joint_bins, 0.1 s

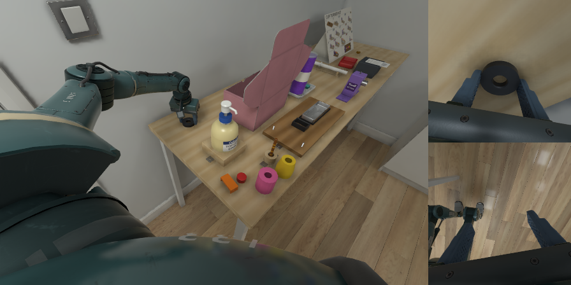R joints 98 74 -88 115 -84 98 25, 388 -341 228, -1 0 -100, 28 -96 0, 84. L joints 76 56 -100 56 90 -57 24, 551 512 16, 18 8 -98, -38 93 0, 56. Torso joints 385. Base. Head 35 46. Camera 95 47 534, 57 40 -72, 58 -81 0

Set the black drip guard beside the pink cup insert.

128 128 128 128 128 128 128 194 128 128 128 128 128 128 128 106 128 128 128 128 128 128
